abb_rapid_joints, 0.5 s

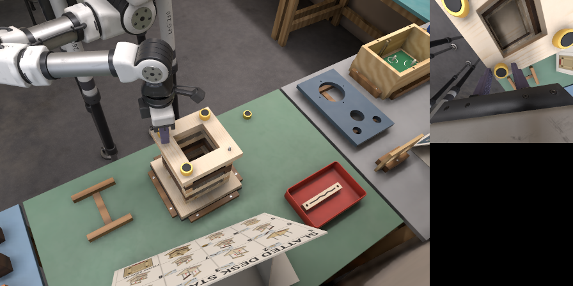R joints 82 94 -75 138 -76 97 -16, 543 -72 205, 0 0 -100, 95 -30 0, 42. Torso joints 660. Base. Camera 980 -242 841, -45 34 -83, 53 84 6
MoveAbsJ [82.5,93.8,-74.6,137.9,-75.8,97.4,-15.5], vmax, fine, tool0;
g_MoveTo 42.0;
Set_torso [660.5];
Set_base [0.0,0.0,0.0];

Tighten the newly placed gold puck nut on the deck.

MoveAbsJ [82.4,93.5,-74.5,138.0,-76.0,97.7,-81.0], vmax, fine, tool0;
Set_base [0.1,0.0,0.0];
